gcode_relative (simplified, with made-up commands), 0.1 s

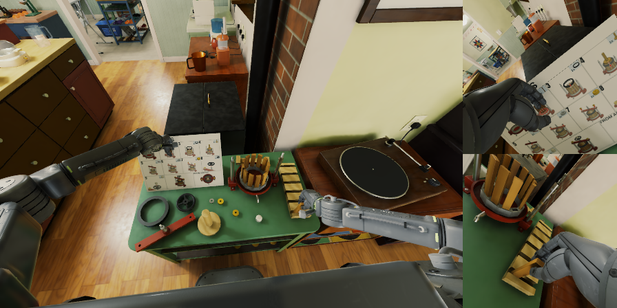R 364 -328 116, -1 1 -100, 99 -14 -1, 7, tips 13 26 105, 20 46 106, 5 46 106, -8 34 56, -18 33 50. L 612 208 227, 1 -5 -100, -100 -6 -1, 20, tips 12 -23 105, 20 -55 106, 5 -56 105, -8 -33 56, -18 -33 50. Base. Head -6 52. Camera 129 -8 789, 62 -6 -78, -10 -99 0

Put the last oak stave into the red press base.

T1 G91 G1 X-0.1 Y-0.2 Z15.6 A0.0 B0.1 C0.5 S0.0
T1 M100 (thumb) -0.1 4.4 -1.8
T1 M100 (index) 0.1 -1.7 -0.9
T1 M100 (middle) 0.0 -2.3 -0.8
T1 M100 (ring) 0.1 -0.8 -2.3
T1 M100 (little) -0.2 0.0 -2.0
T2 G91 G1 X0.0 Y0.0 Z0.0 A0.0 B0.0 C0.0 S20.3
